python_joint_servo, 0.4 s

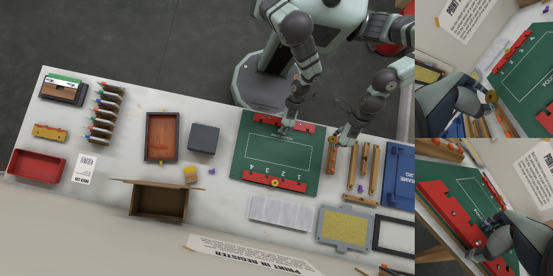R joints 137 -13 46 120 46 16 30, 450 2 25, 8 -2 -100, 100 6 7, 54, tips 12 2 104, 17 69 106, 3 68 106, -11 66 103. L joints 150 27 45 114 51 -7 -8, 507 152 176, -1 0 -100, -100 0 1, 14, tips 12 -20 104, 12 -56 105, 5 -37 53, -8 -36 48. Torso joints 635. Base. Camera 756 -284 1097, -16 -3 -99, -22 97 1
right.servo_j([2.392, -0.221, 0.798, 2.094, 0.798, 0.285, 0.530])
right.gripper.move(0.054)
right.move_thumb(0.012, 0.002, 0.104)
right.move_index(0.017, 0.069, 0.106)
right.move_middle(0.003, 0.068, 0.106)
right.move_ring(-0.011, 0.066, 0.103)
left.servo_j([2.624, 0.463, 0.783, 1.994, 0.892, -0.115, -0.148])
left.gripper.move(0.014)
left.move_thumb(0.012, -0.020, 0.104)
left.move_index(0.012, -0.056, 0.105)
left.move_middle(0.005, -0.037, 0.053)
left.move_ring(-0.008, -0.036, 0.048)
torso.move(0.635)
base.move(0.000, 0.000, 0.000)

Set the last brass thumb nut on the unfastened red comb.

right.servo_j([2.436, -0.194, 0.819, 2.102, 0.796, 0.244, 0.511])
right.gripper.move(0.057)
right.move_thumb(0.012, 0.003, 0.105)
right.move_index(0.017, 0.072, 0.105)
right.move_middle(0.003, 0.072, 0.105)
right.move_ring(-0.011, 0.073, 0.102)
left.servo_j([2.625, 0.463, 0.783, 1.996, 0.892, -0.115, -0.147])
left.gripper.move(0.000)
left.move_thumb(0.013, -0.028, 0.103)
left.move_index(0.013, -0.048, 0.103)
